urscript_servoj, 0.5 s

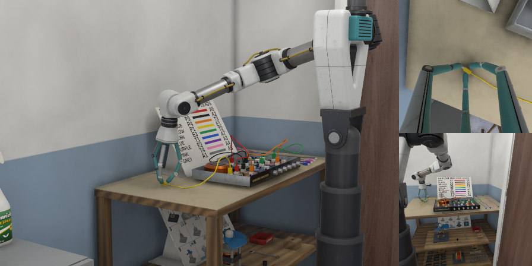R joints 74 13 -102 69 71 -67 -107, 683 -19 861, 15 -1 -99, -98 16 -15, 23, tips 0 -18 199, 16 9 200, -15 9 199. Torso joints 495. Base. Camera -606 1649 1345, 55 -82 -15, -83 -56 0
servoj([1.2833, 0.2222, -1.7826, 1.2113, 1.2382, -1.1617, -1.8734])
rq_move(222)
set_thumb([0.000, -0.018, 0.199])
set_index([0.016, 0.009, 0.200])
set_middle([-0.015, 0.009, 0.199])
set_torso([0.495])
set_base([0.000, 0.000, 0.0000])

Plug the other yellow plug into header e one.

servoj([1.2877, 0.2315, -1.7813, 1.2404, 1.2328, -1.1711, -1.8547])
set_index([0.015, 0.009, 0.200])
